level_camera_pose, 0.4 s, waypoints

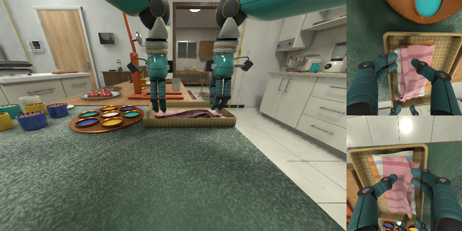R 140 108 382, 1 99 15, 1 15 -99, 28, tips 0 -23 145, 12 22 146, -12 22 147. L -41 112 369, 1 99 14, 0 -14 99, 28, tips 0 23 145, 12 -22 147, -12 -22 146. Base. Head 0 22. Camera 179, 0 38 93, 100 0 0
R535527345501599515501515401028t500500500i500500500m500500500 L490528342501599514500486599028t500500500i500500500m500500500 B500500500 E500500

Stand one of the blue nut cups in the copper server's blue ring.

R536519352501599515501515401028t500499500 L488520350501599514500486599028i500499500 E501499
